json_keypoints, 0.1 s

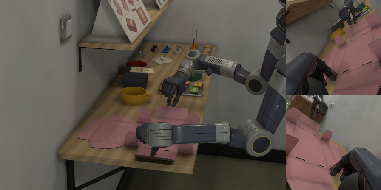R 517 -209 61, 17 38 -91, 35 84 42, 18, tips 14 23 124, 15 68 125, 6 44 75, -10 40 66, -21 39 60. L 522 194 61, 17 -39 -91, -33 84 -42, 18, tips 14 -23 125, 15 -68 125, 6 -44 74, -10 -40 66, -22 -39 60. Base. Camera 269 1590 799, 19 -91 -36, -98 -21 2
{"right": {"points": [497.1, -255.3, 169.4, 510.8, -225.0, 52.6, 524.0, -193.4, 68.5], "thumb": [13.9, 22.9, 124.4], "index": [15.1, 67.8, 125.4], "middle": [6.2, 43.6, 74.6], "ring": [-9.9, 40.1, 66.3], "little": [-21.4, 39.2, 59.8]}, "left": {"points": [502.1, 241.3, 169.3, 515.8, 210.5, 52.5, 528.4, 178.3, 68.7], "thumb": [14.4, -22.6, 124.8], "index": [15.3, -67.8, 125.2], "middle": [6.2, -43.7, 74.4], "ring": [-9.7, -40.3, 66.1], "little": [-21.6, -39.0, 59.9]}, "base": [0.0, 0.0, 0.000]}

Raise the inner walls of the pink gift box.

{"right": {"points": [494.9, -250.2, 172.7, 512.9, -207.3, 61.6, 520.6, -188.5, 72.5], "thumb": [20.0, 38.0, 121.4], "index": [14.8, 68.2, 125.4], "middle": [6.0, 43.9, 74.2], "little": [-20.7, 39.4, 59.3]}, "left": {"points": [500.4, 235.6, 172.7, 517.9, 191.8, 61.8, 525.2, 173.0, 72.7], "thumb": [19.9, -37.8, 122.0], "index": [15.1, -68.1, 125.3], "middle": [6.1, -43.2, 74.2], "ring": [-9.7, -40.3, 66.3], "little": [-21.0, -38.8, 59.7]}}
